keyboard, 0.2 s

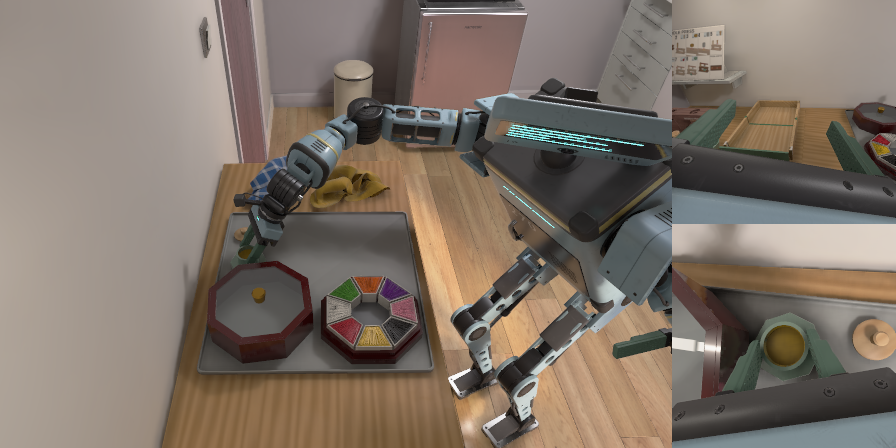R -219 913 900, -51 84 -19, -35 0 94, 53. L 412 582 347, -97 7 -21, -18 30 94, 110. Base. Camera 970, 0 67 74, 100 0 0

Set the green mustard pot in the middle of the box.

R> r4 x6
